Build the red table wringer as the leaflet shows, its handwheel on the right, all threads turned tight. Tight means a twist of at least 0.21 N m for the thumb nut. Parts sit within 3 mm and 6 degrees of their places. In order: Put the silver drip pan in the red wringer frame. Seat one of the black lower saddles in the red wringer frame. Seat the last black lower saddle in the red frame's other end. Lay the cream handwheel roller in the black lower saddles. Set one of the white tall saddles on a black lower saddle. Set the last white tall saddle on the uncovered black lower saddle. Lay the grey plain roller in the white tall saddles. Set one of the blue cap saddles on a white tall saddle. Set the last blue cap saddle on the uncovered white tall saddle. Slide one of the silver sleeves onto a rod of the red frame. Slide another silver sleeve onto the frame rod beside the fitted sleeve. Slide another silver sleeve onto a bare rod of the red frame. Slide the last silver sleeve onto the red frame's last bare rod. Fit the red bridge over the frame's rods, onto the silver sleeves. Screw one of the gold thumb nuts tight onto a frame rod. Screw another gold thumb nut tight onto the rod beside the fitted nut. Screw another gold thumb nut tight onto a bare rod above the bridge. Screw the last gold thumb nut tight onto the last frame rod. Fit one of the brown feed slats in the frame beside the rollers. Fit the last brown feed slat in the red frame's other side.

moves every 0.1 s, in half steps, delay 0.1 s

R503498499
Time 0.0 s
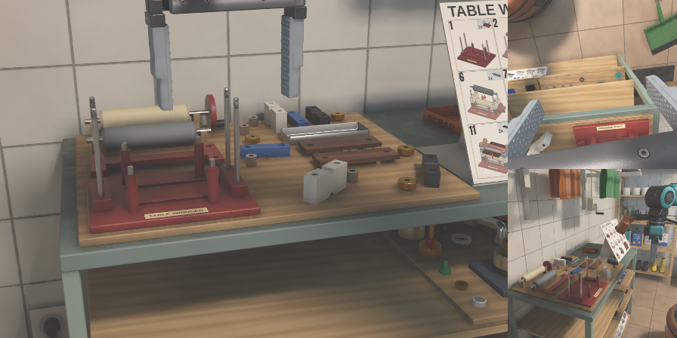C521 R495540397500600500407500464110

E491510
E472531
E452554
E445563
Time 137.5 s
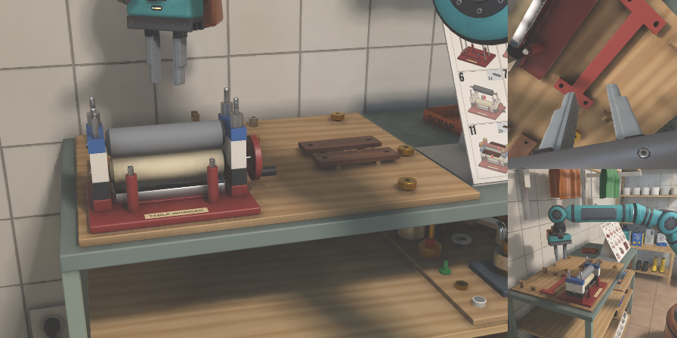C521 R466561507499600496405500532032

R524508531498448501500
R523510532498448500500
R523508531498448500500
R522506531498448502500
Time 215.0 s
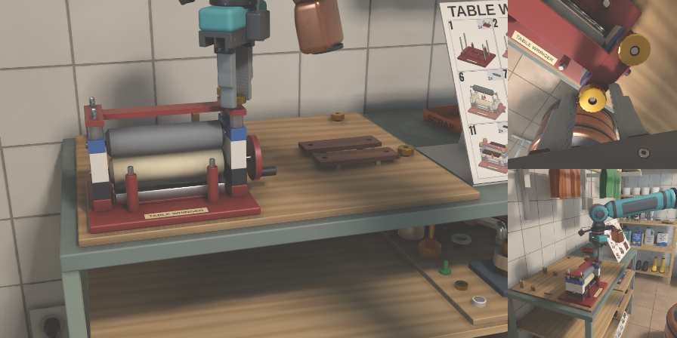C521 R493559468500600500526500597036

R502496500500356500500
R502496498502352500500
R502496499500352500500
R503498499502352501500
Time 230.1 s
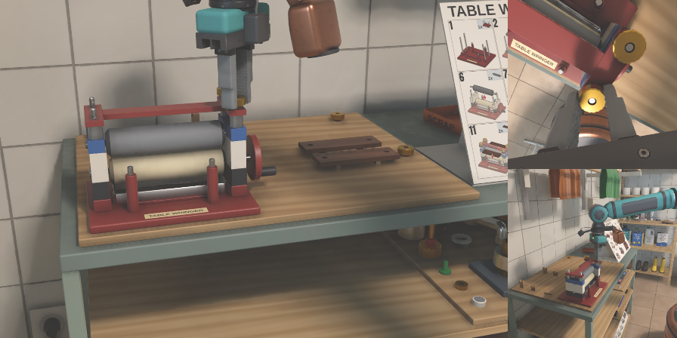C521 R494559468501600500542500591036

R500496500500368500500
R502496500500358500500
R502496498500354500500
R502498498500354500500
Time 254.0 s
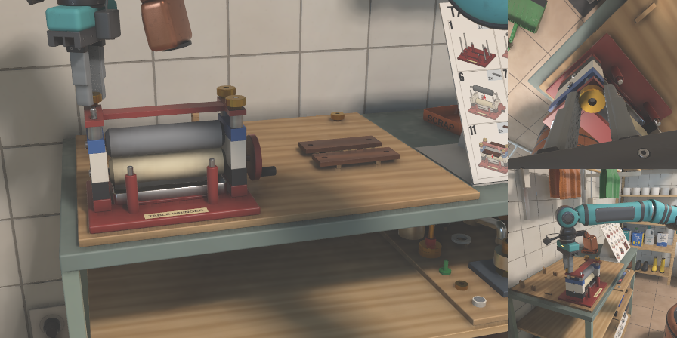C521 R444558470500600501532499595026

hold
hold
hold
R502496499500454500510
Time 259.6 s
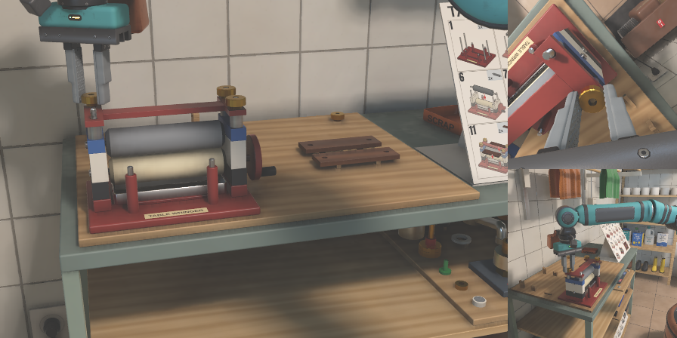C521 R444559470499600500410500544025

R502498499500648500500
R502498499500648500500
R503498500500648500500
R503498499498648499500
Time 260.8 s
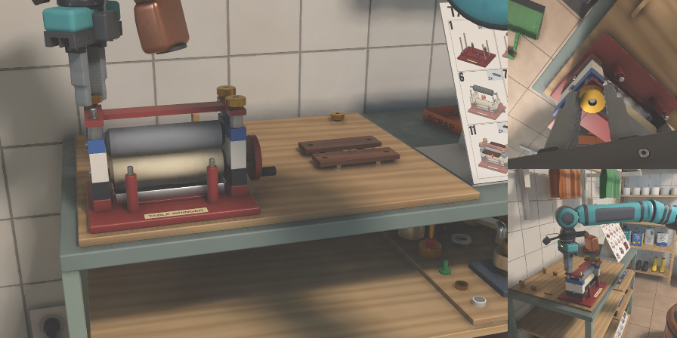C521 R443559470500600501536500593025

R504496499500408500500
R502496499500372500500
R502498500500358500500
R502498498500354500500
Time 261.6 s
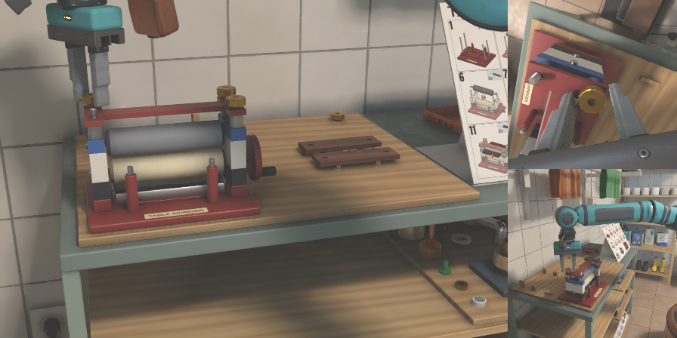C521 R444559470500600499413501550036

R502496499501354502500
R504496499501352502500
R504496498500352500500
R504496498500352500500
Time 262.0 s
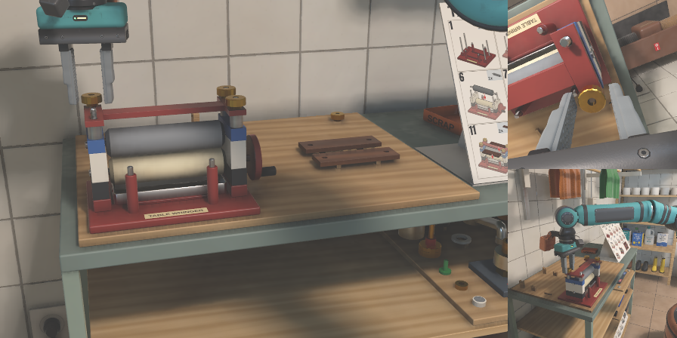C521 R444559470500600500405500470036

R503496499500352500500
R503496499499352502500
R503496500499352502500
R502496499498354501500
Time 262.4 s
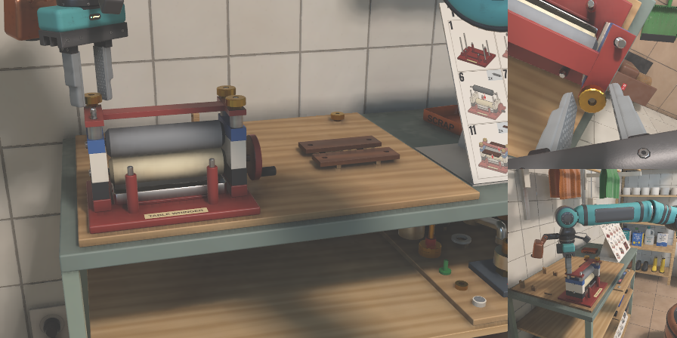C521 R444559470501600500458500409036

R502496499500354500500
R502498500500352500500
R502498500500352500500
R502496498500352500500
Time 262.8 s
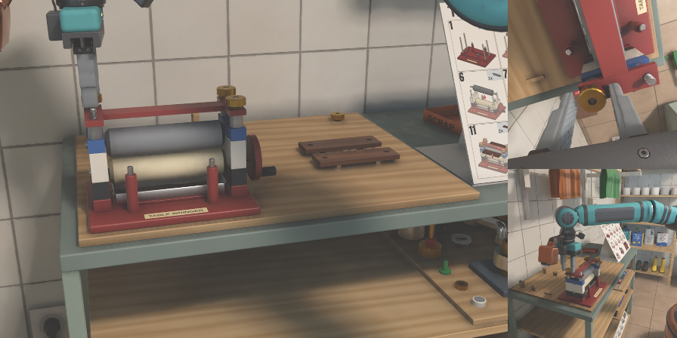C521 R444559470501600500538500407036

R503496499498352499500
R504496498498352499500
R503496500499352501500
R502498499498352501500
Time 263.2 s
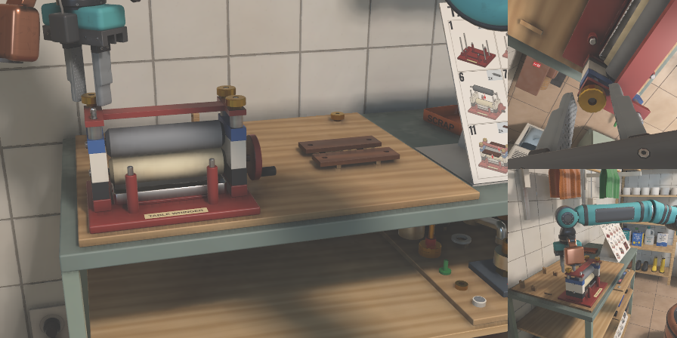C521 R444559470500600500594500465036

R502496499500354500500
R502498498500354500500
R502496498500360500500
R502496499500398500500
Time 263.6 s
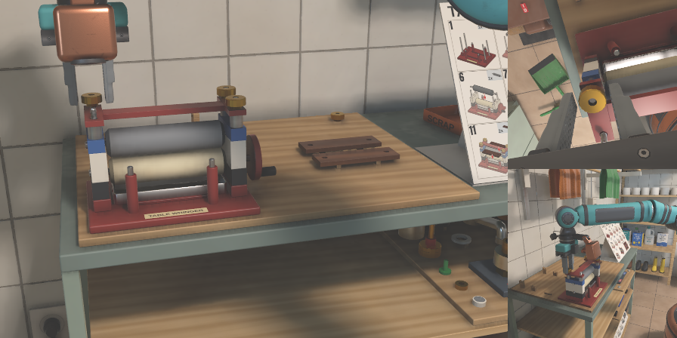C521 R444559470500600500590500545036

R503496499501450498486
R503496500501524498500
R501498498500584500500
R503498500500624500500
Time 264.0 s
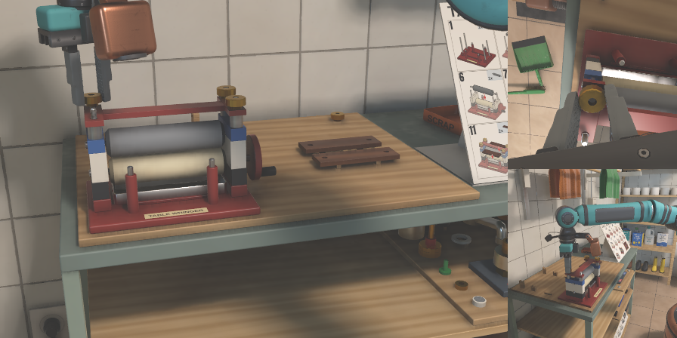C521 R444559470500600500587500549027

R503498499500640500500
R503498499500646500495
R502498498500648500500
R502498498500648500500
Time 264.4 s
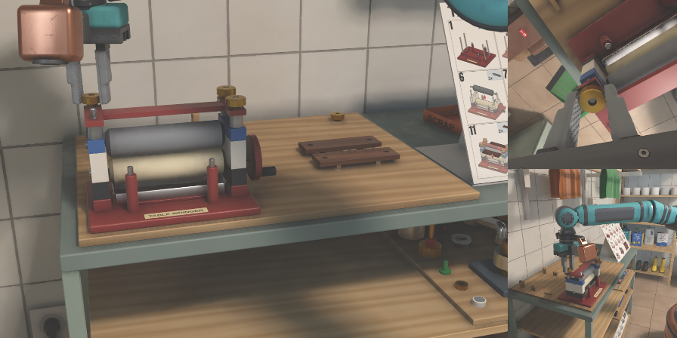C521 R444559470501600500596499472027

R502498499500648500500
R502498499501648502500
R502498499501648502500
R503498500502648501500
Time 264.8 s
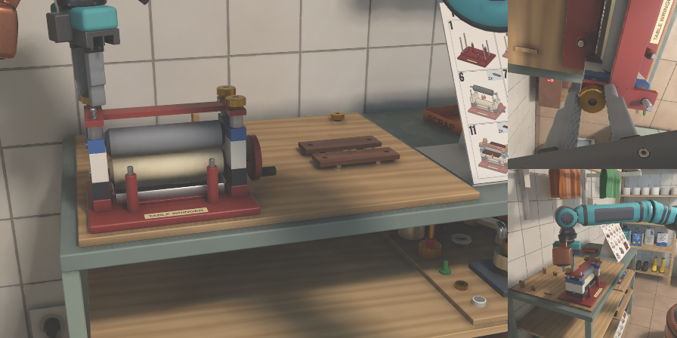C521 R444559470501600499544499410027

R503498499502648501500
R502498499502648501500
R502498498502648500500
R502498500502648500500
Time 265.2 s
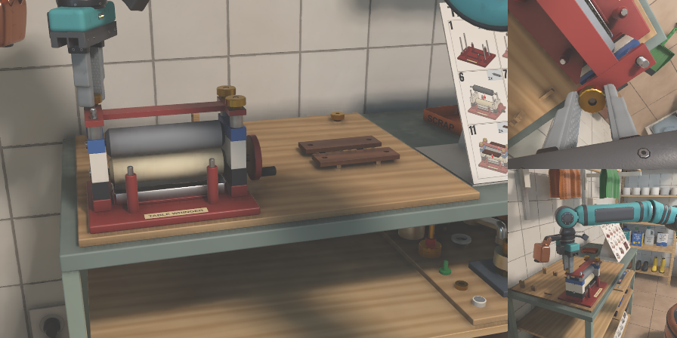C521 R444559470500600499464499407027

R502498499502648499500
R502498499500648500500
R501498499500646500500
R503498499500646500500
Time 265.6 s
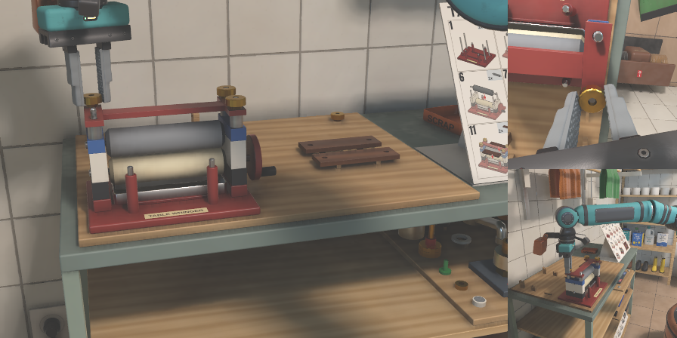C521 R444559470500600500407500463027

R503498499500648500500
R502498498500648500500
R502498498500648500500
R502498500500648500500
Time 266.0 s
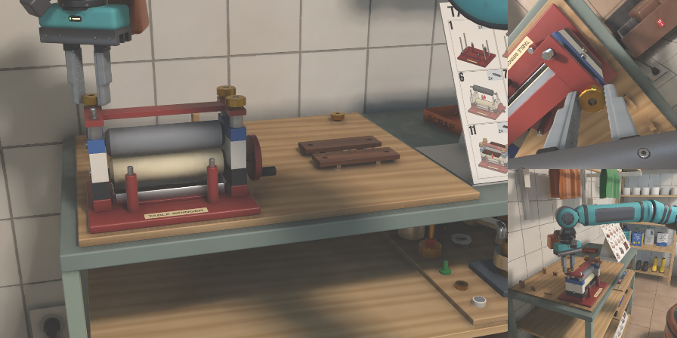C521 R444559470499600500410499544027

R502498499499648498500
R502498499499648498500
R503498500500648500500
R503498499500648500500
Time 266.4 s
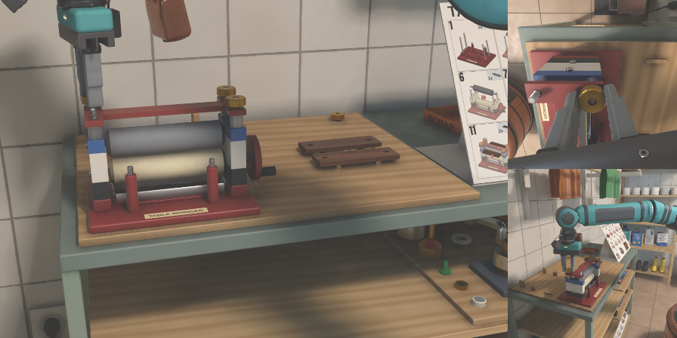C521 R444559470500600500471500596027

R502498499500640500500
R502498498500602500500
hold
hold
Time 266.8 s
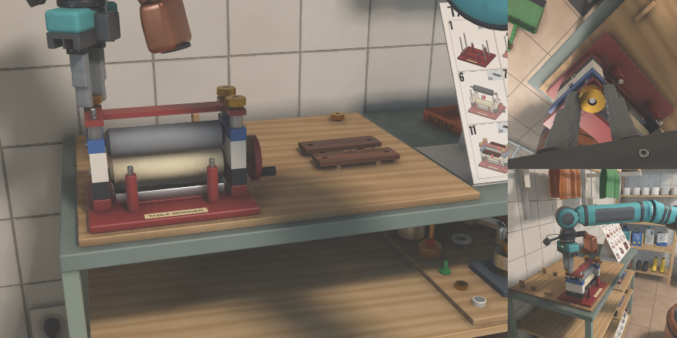C521 R444559470500600501533499594027

hold
hold
hold
R502496499498454501510
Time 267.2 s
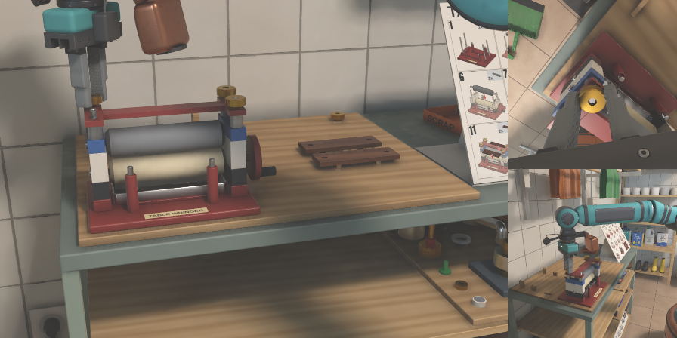C521 R444559470500600501536499593027

R502496499498408501500
R502496499500372500500
R504496499500358502500
R504496498500354502500
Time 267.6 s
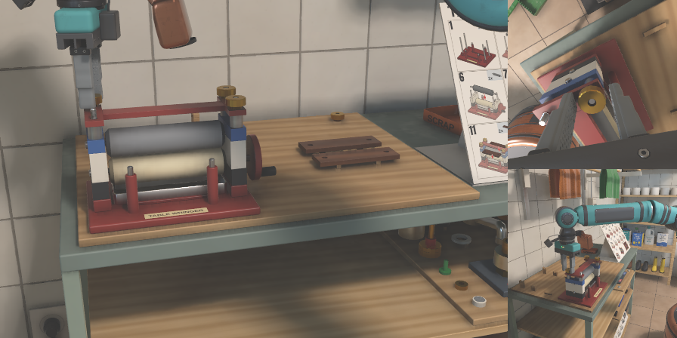C521 R444559470500600500468500595037

R502496498500352500500
R503496499500352500500
R501498498502352501500
R503496497501354501500
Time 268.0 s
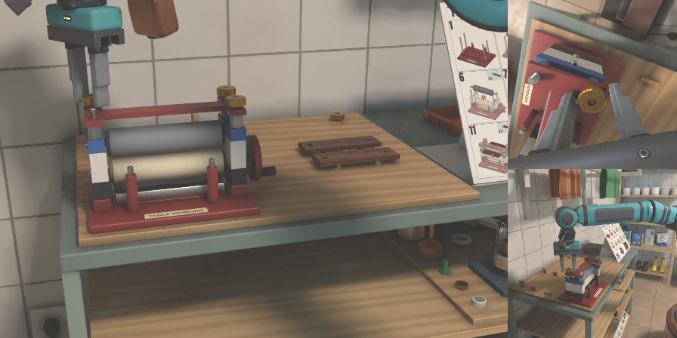C521 R443559470500600499413501550037

R503496498501354502500
R504496499500352500500
R502498500500352500500
R502498498500352502500
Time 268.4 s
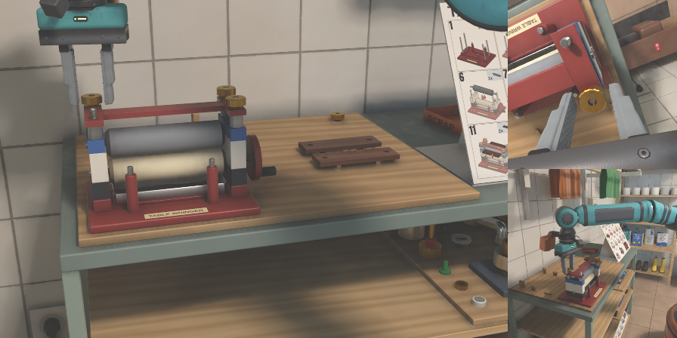C521 R444559470501600500405501470037

R503496499499352502500
R504494497499352502500
R503496500500352500500
R502496499500352500500
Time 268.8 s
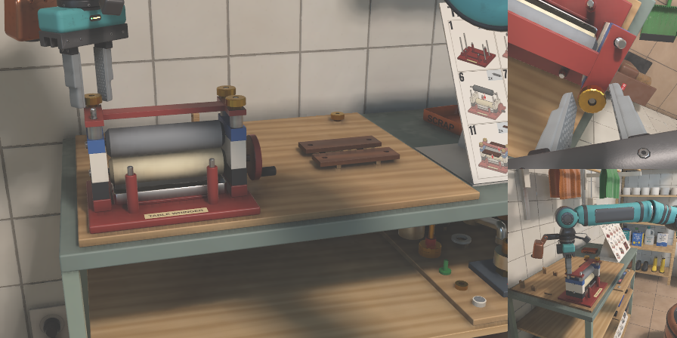C521 R444559470501600500458500409037

R502498499500354500500
R502496500498354500500
R504496500498352500500
R504496501500352502500
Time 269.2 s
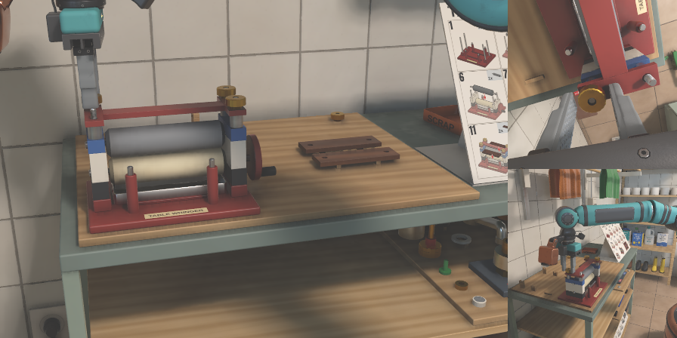C521 R444559470501600500538500407037

R503496499499352502500
R503496499500352500500
R501496499500352500500
R502498499500352500500
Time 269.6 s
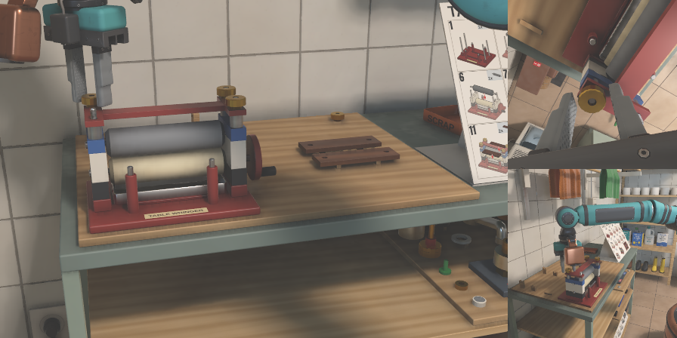C521 R444559470500600500594500465037

R502498499500354500500
R502496500500354500500
R502496498500360498500
R502496499501398498500
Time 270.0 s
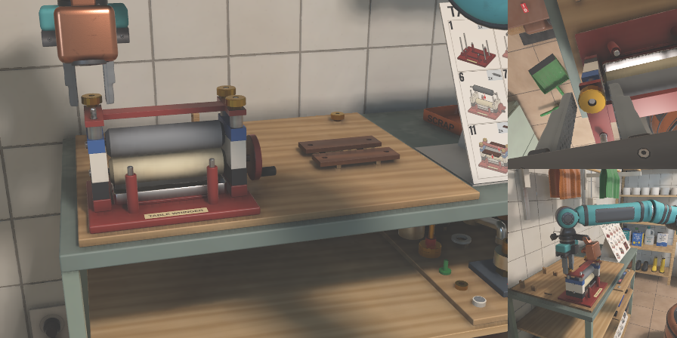C521 R444559470500600500590500545037

R503496499501450498486
R501498498500524500500
R501498498500584500500
R504498498500624500500
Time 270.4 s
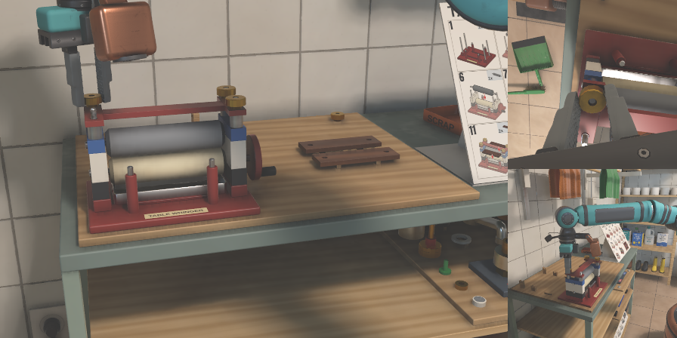C521 R444559470500600500587500549027

R503498499500642500500
R503498499500646500494
R502498498500648500500
R502498498500648500500
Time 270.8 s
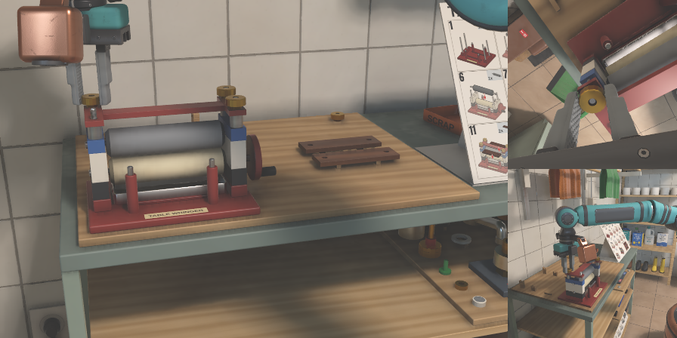C521 R444559470500600500596500472027

R502498499500648500500
R502498499500648500500
R502498499501648502500
R501498498502648501500
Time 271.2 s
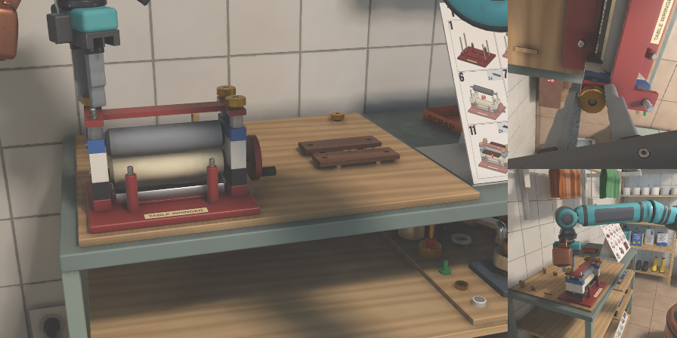C521 R444559470501600500544499410027

R503498499502648501500
R502498499502646500500
R502498498502646500500
R502498500502648500500
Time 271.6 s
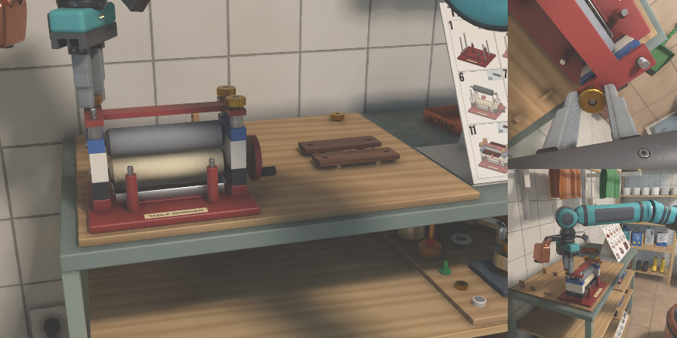C521 R444559470500600499455499411027

R502498499502648499500
R502498499502648499500
R501498499501648499500
R503498499501648498500
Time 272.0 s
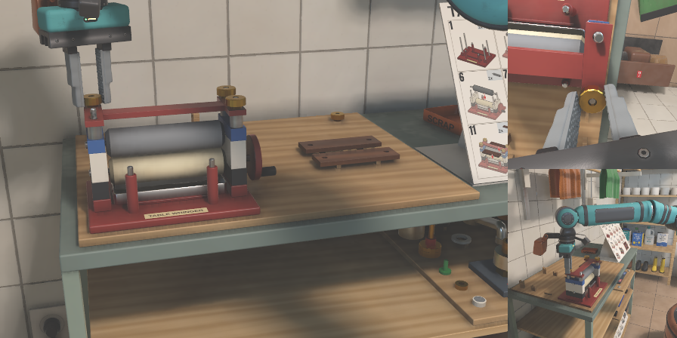C521 R444559470500600499407499463027

R503498499500648500500
R502498500500648500500
R502498500500648500500
R502498500500648500500
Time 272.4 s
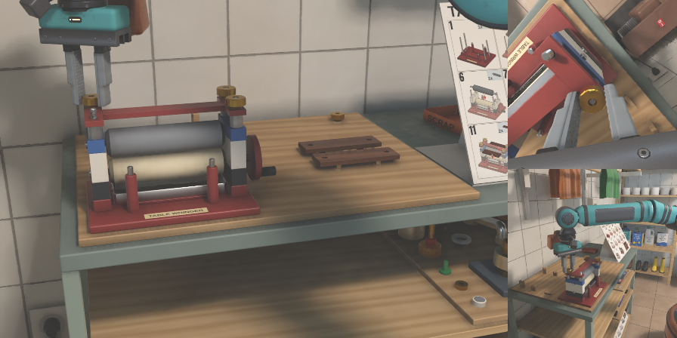C521 R444559470499600500410499544027

R502498499500648500500
R502498499500648500500
R503498500500646500500
R503498499498646499500
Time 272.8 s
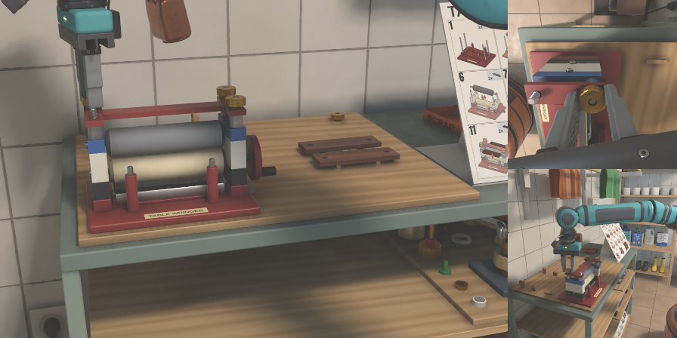C521 R443559470500600500471499596027

R502498499498640499500
R502498498500602500500
R504498500500558500500
hold
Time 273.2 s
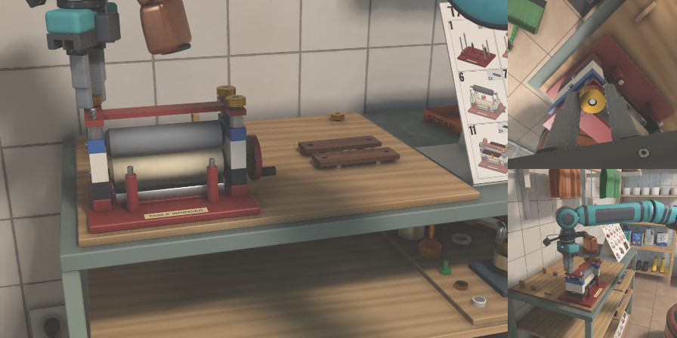C521 R443559470500600501533499594027

hold
hold
hold
R504498499500456500510
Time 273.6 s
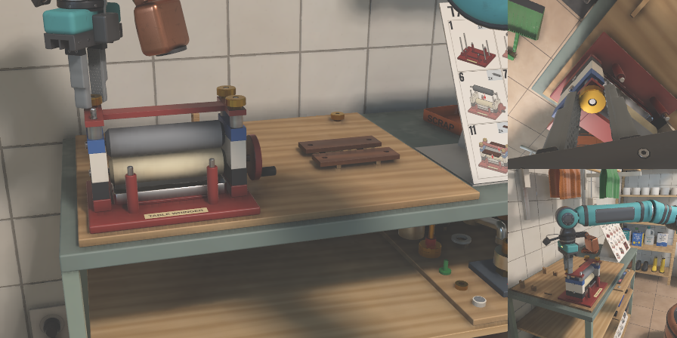C521 R443559470500600501536499593027

R504498499500412500509
R502496499500376500500
R502496498500362500500
R502496498500358500500
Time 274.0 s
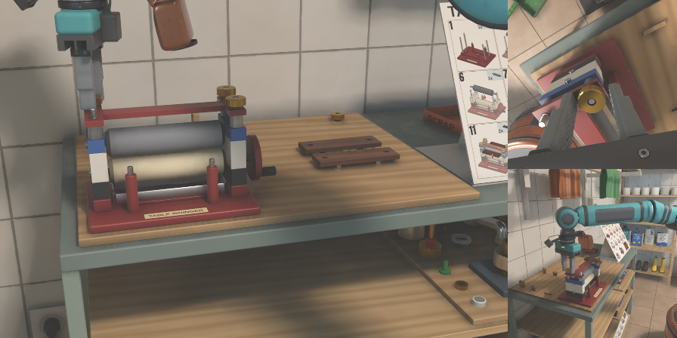C521 R444559470500600500481500598036

R502496498500358500500
R503496499500358500500
R503496499500358500500
R503496497500358500500
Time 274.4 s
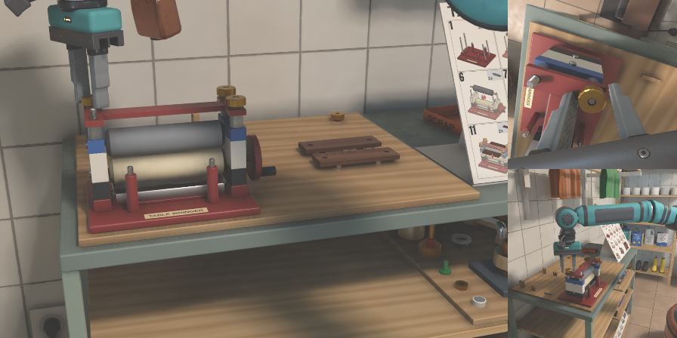C521 R444559470500600500416500555036

R503496498501358502500
R503496497501358502500
R502496500500360502500
R502496500500360500500
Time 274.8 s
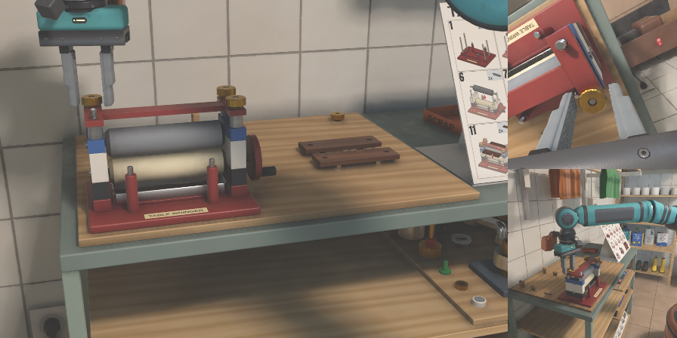C521 R444559470500600500402500479036

R502496498500358500500
R503496499500358500500
R504496498499358502500
R503496500499358501500
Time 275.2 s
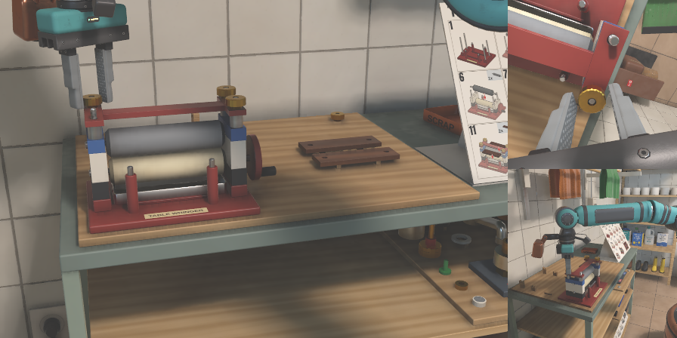C521 R444559470501600500447500415036

R502498499498358501500
R502496499500358500500
R502498498500358500500
R504496498500358500500
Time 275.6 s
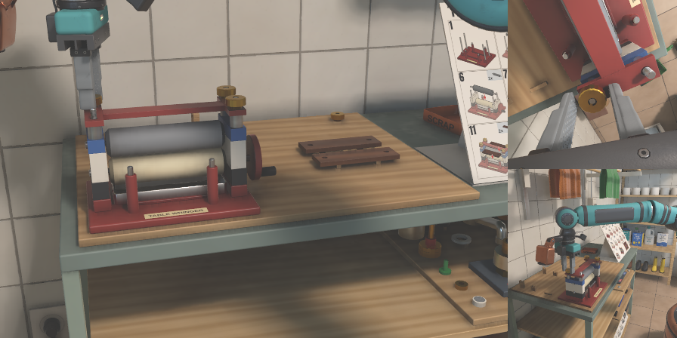C521 R443559470501600500523500403036

R502496499500358500500
R503496499500358500500
R503496500500366500500
R503496500499404501500
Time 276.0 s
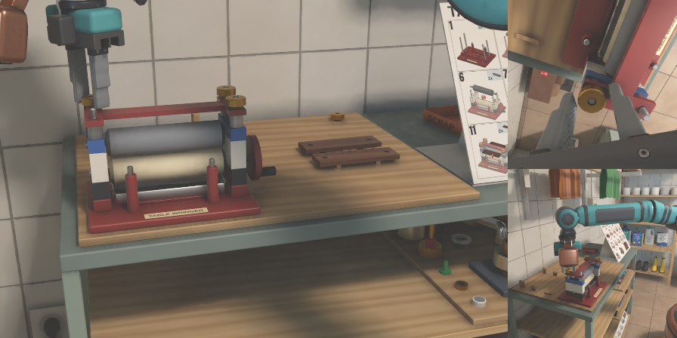C521 R444559470500600501585500448036

R503496501498452501478
R502498499500518500500
R502498499499572498500
R502498499499608498500
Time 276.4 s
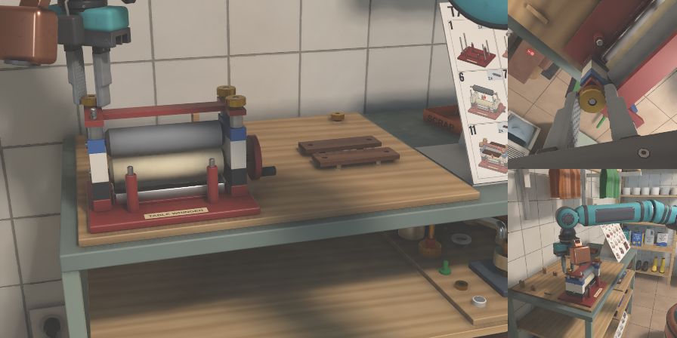C521 R444559470500600500589500454027

R502498499500624500500
R502498499500628500500
R501498499500628500500
R501498498500628500500
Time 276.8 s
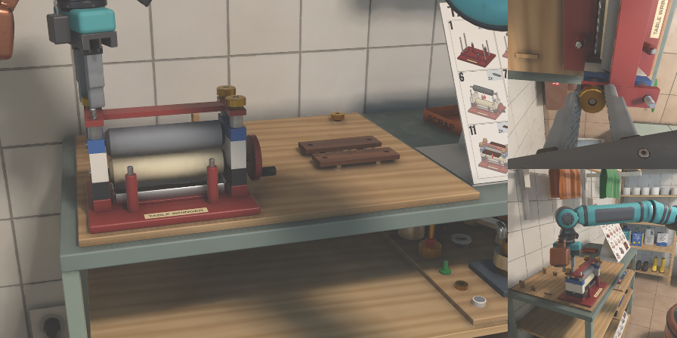C521 R444559470500600500539500408027

R503498499500628500500
R502498498500630500500
R502498498500630500500
R502498500500628500500
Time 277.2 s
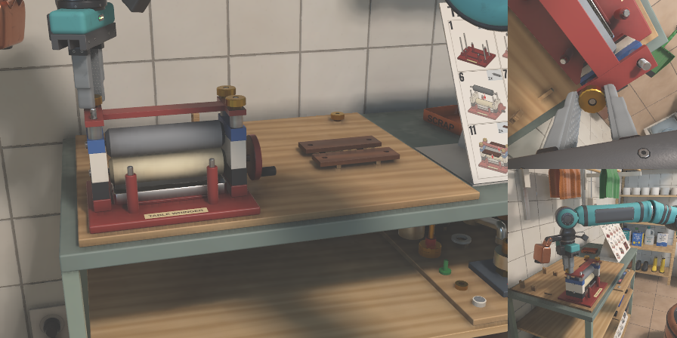C521 R444559470500600500468500405027

R502498499500624500500
R502498499500610500500
R502498499500594500500
R501498499500582500500
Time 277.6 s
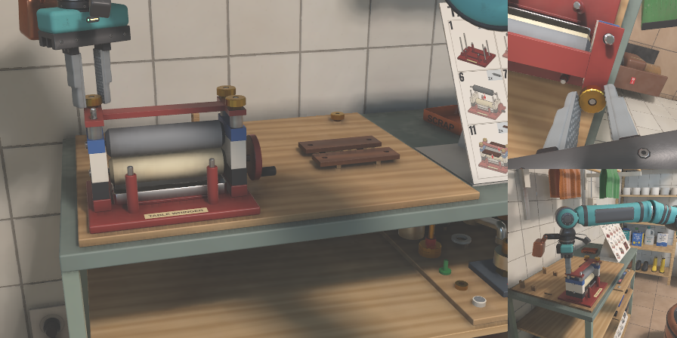C521 R444559470500600500418500443027

R503498500500576500500
R503498499500572500500
R503498499500570500500
R502498499500558500500
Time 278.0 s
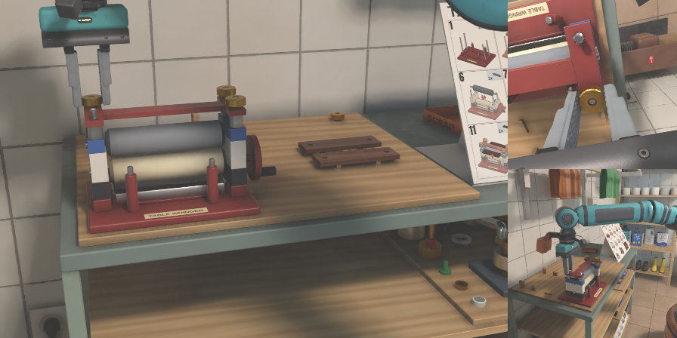C521 R444559470500600500402500480027

R502496498500490500500
hold
hold
hold
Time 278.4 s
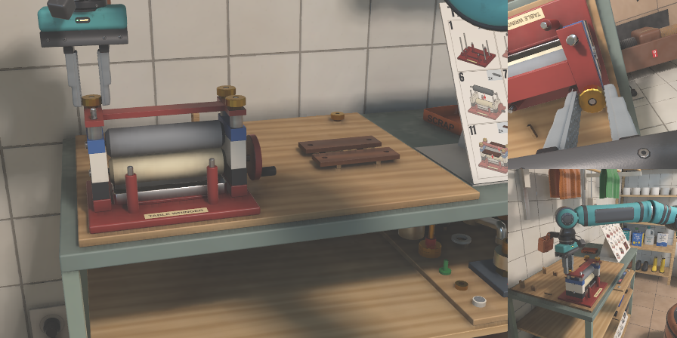C521 R444559470500600499403500477026

hold
R502496499500512500500
R502496499500526500500
R502496499500538500500
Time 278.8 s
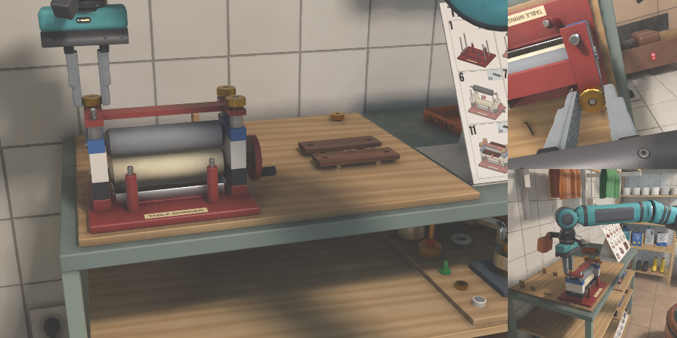C521 R444559470500600499402500480026

R502496498500544500500
R502496498500546500500
R502496498500548500500
R502496500500548500500
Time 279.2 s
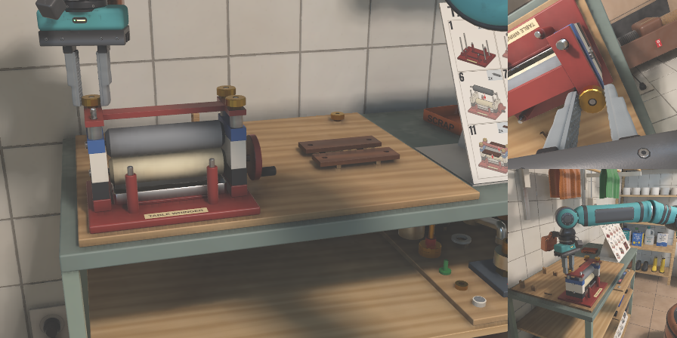C521 R444559470500600499400500503027

R502496500500544500500
R502496500500532500500
hold
hold
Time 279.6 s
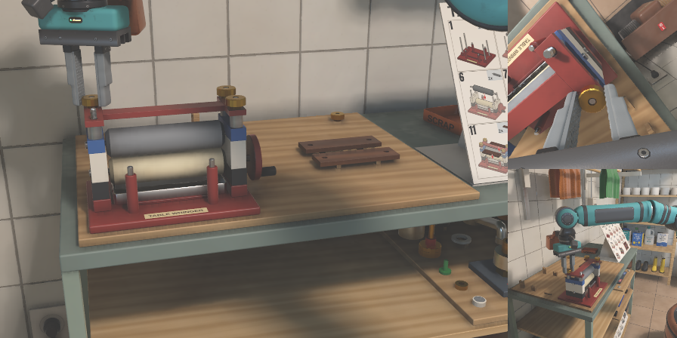C521 R444559470500600499403500522027

hold
hold
R504496499500514500500
R504496499500528500500
R504496499500538500500
